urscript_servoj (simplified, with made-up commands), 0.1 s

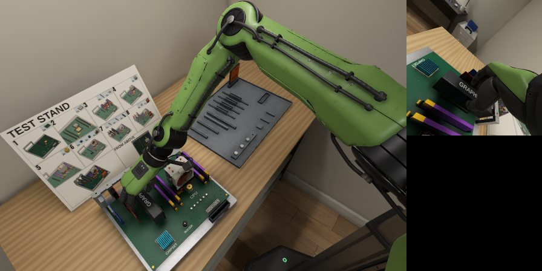R joints -47 98 101 -5 78, 439 -459 96, 14 -13 -98, 94 34 9, 38, tips 15 20 124, 24 74 126, 7 73 125, -10 40 66. Torso joints 754. Base. Camera 390 -117 730, -25 -57 -78, -91 41 0
servoj([-0.8128, 1.7166, 1.7553, -0.0827, 1.3555])
rq_move(154)
set_thumb([0.015, 0.020, 0.124])
set_index([0.024, 0.074, 0.126])
set_middle([0.007, 0.073, 0.125])
set_ring([-0.010, 0.040, 0.066])
set_torso([0.754])
set_base([0.000, 0.000, 0.0000])

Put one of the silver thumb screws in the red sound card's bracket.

servoj([-0.8127, 1.7171, 1.7547, -0.0816, 1.3552])
rq_move(153)
set_thumb([0.014, 0.021, 0.125])
set_torso([0.781])
set_base([0.000, 0.000, -0.0001])
